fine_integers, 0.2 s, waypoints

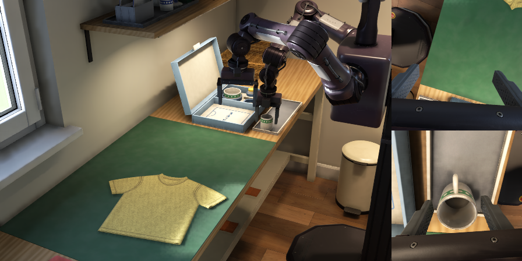R 415 -42 46, 0 -1 -100, -99 -15 0, 71. L 422 282 262, 0 0 -100, 96 26 0, 110. Base. Camera -148 1720 954, 40 -79 -46, -90 -44 -2
41471,-4175,4642,23853,-20426,102,7054,42196,28161,26226,19046,24921,-20,11000,0,0,0

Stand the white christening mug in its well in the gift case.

41476,-4172,4645,23850,-20424,102,6654,42201,28150,26228,19041,24946,6,11000,2,1,-2
